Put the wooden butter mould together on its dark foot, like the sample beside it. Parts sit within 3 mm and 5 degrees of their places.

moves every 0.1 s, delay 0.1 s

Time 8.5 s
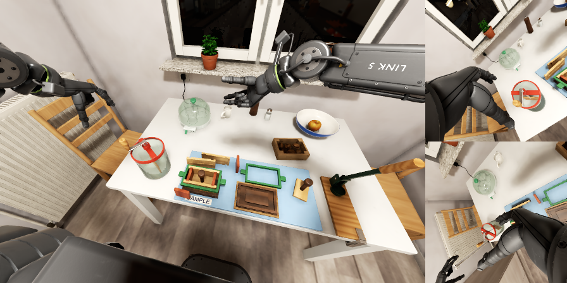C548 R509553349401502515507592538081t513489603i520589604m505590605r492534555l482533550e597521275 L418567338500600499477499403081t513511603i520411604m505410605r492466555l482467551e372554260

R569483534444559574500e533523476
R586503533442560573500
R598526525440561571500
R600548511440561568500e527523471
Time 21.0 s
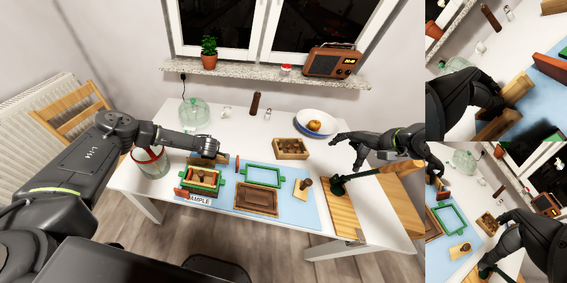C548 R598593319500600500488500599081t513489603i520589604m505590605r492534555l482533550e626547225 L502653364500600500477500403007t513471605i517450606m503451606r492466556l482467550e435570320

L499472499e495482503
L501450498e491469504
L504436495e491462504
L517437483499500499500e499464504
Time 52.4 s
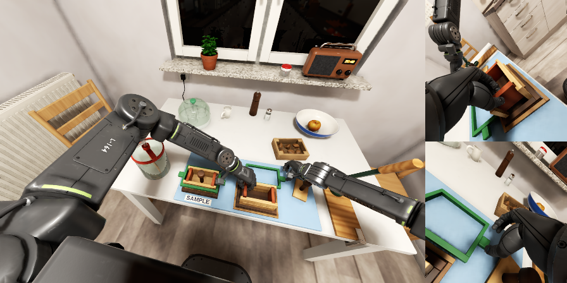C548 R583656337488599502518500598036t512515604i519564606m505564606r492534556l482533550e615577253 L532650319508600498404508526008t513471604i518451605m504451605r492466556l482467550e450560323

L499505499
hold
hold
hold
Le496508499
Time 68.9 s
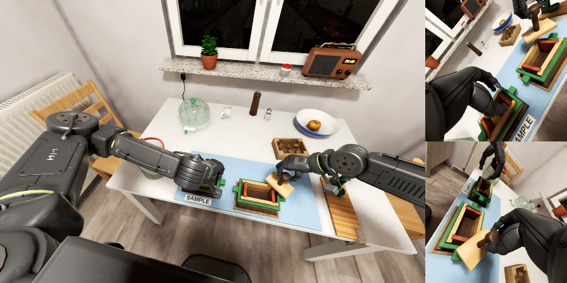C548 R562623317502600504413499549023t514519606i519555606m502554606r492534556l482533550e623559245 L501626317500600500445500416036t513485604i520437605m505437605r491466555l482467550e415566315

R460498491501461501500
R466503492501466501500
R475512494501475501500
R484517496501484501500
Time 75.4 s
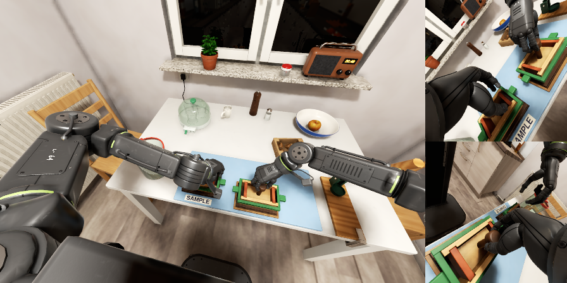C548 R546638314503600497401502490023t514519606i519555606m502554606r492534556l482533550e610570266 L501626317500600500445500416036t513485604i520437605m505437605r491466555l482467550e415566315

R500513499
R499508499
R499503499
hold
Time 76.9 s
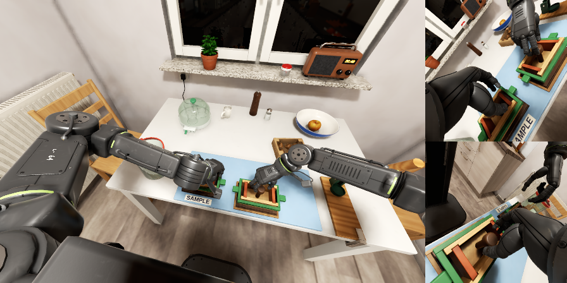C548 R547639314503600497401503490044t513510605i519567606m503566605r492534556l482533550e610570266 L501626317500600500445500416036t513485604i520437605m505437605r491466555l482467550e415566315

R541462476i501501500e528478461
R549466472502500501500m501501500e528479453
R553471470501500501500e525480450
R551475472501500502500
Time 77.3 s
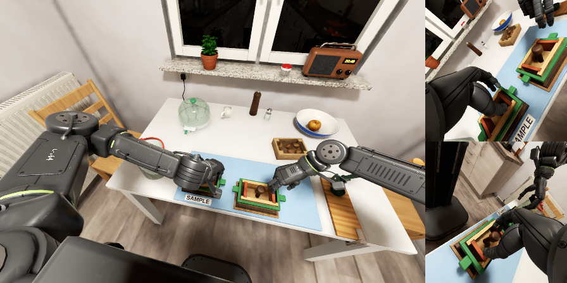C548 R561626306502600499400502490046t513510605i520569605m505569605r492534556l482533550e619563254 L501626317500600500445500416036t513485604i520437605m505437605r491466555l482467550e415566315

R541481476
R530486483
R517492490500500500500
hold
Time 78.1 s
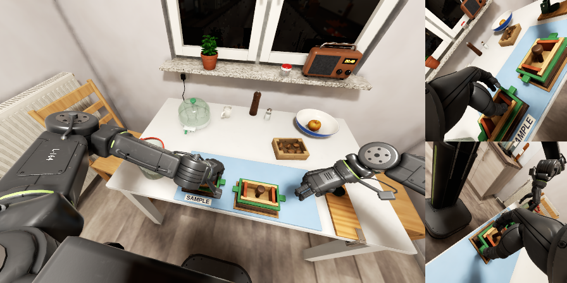C548 R576619298500600500400500490046t513510605i520569605m505569605r492534556l482533550e625558237 L501626317500600500445500416036t513485604i520437605m505437605r491466555l482467550e415565315

hold
hold
hold
hold
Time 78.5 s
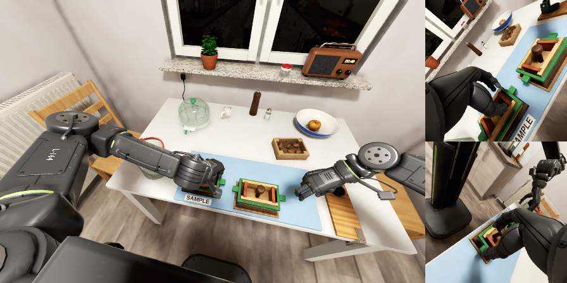C548 R576619298500600500400500490046t513510605i520569605m505569605r492534556l482533550e625558237 L501626317500600500445500416036t513485604i520437605m505437605r491466555l482467550e415565315

done
